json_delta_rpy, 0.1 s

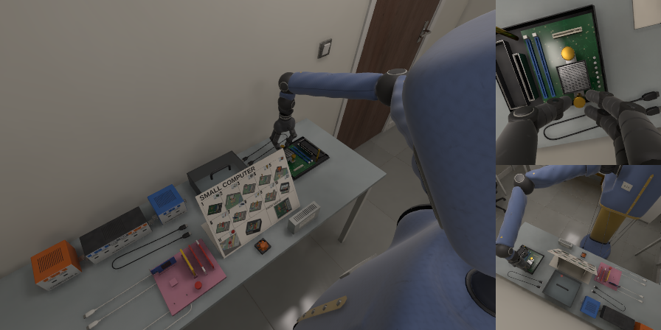R 817 -600 81, -1 -1 -100, 35 94 -1, 23, tips 0 -23 177, 15 22 178, -15 22 178. Base. Camera 135 196 1065, 52 -42 -74, -65 -76 -3

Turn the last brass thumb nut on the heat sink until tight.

{"arm": {"position": {"x": 0.2, "y": 0.5, "z": -0.4}, "rotation": {"roll": 0.1, "pitch": 0.2, "yaw": 10.7}}}
